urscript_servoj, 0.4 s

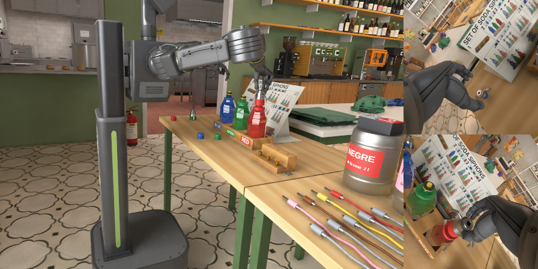R joints 116 64 -104 123 77 -66 46, 489 -205 1000, 2 -4 -100, 95 30 0, 33, tips 11 15 104, 20 60 105, 5 61 106, -8 36 47, -18 35 43. L joints 110 66 -100 100 91 -61 15, 556 298 1004, -1 0 -100, -94 35 1, 59, tips 12 -3 105, 20 -75 105, 5 -75 105, -8 -34 55, -18 -33 50. Torso joints 637. Base. Camera -216 -1160 1123, 40 87 -28, 91 -40 5
servoj([2.0278, 1.1093, -1.8180, 2.1503, 1.3438, -1.1460, 0.8034]) # right
rq_move(150) # right
set_thumb([0.011, 0.015, 0.104]) # right
set_index([0.020, 0.060, 0.105]) # right
set_middle([0.005, 0.061, 0.106]) # right
set_ring([-0.008, 0.036, 0.047]) # right
set_little([-0.018, 0.035, 0.043]) # right
servoj([1.9257, 1.1580, -1.7527, 1.7472, 1.5851, -1.0636, 0.2560]) # left
rq_move(68) # left
set_thumb([0.012, -0.003, 0.105]) # left
set_index([0.020, -0.075, 0.105]) # left
set_middle([0.005, -0.075, 0.105]) # left
set_ring([-0.008, -0.034, 0.055]) # left
set_little([-0.018, -0.033, 0.050]) # left
set_torso([0.637])
set_base([0.000, 0.000, 0.0000])

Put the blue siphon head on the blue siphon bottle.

servoj([2.1019, 0.9968, -1.7385, 2.1618, 1.4504, -1.2399, 0.9176]) # right
rq_move(115) # right
set_thumb([0.012, 0.011, 0.104]) # right
set_index([0.020, 0.068, 0.105]) # right
set_middle([0.005, 0.069, 0.105]) # right
set_ring([-0.008, 0.034, 0.054]) # right
set_little([-0.018, 0.033, 0.048]) # right
servoj([1.7292, 1.0341, -1.7903, 1.4427, 1.6946, -0.8536, -0.0548]) # left
rq_move(66) # left
set_thumb([0.013, -0.003, 0.105]) # left
set_middle([0.005, -0.076, 0.105]) # left
set_little([-0.017, -0.032, 0.049]) # left
set_torso([0.638])
set_base([0.000, 0.000, 0.0002])
